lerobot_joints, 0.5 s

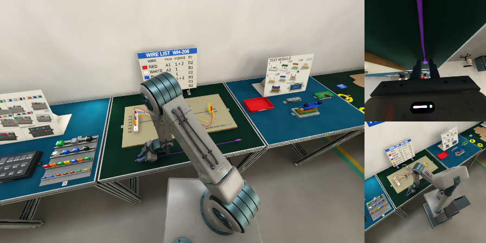R joints -44 50 -4 127 115 49 6, 303 406 869, -18 72 -67, -97 -24 0, 19. Torso joints 600. Base. Camera -1 153 1605, 62 2 -78, 3 -100 0
{"j1.pos": -44.2, "j2.pos": 50.1, "j3.pos": -3.6, "j4.pos": 126.7, "j5.pos": 114.7, "j6.pos": 49.2, "j7.pos": 5.6, "grip.pos": 17, "t1.pos": 599.6, "forward.pos": 0.0, "left.pos": 0.0, "turn_left.pos": 0.0}

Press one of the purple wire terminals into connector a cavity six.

{"j1.pos": -44.3, "j2.pos": 50.2, "j3.pos": -3.5, "j4.pos": 126.6, "j5.pos": 114.9, "j6.pos": 49.1, "j7.pos": 5.5, "grip.pos": 13, "t1.pos": 599.6, "forward.pos": 0.0, "left.pos": 0.0, "turn_left.pos": 0.0}
